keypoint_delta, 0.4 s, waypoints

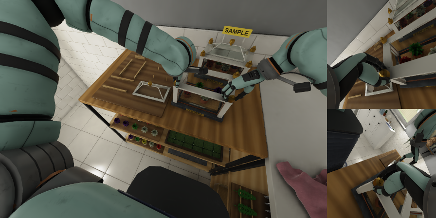R 234 343 267, 1 100 0, -100 1 9, 20, tips 13 23 104, 18 57 106, 3 56 105. L 35 344 364, 1 100 -1, 4 -1 -100, 20, tips 13 -22 105, 20 -55 106, 6 -55 106. Base. Head 20 47. Camera 494, -5 83 55, 100 6 0

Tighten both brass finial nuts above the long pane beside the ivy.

R500499501483501506514500494t500509498i499494498m500497499 L502499498500500521493499486t502489497i499505498m500504498 B500500500 E499500
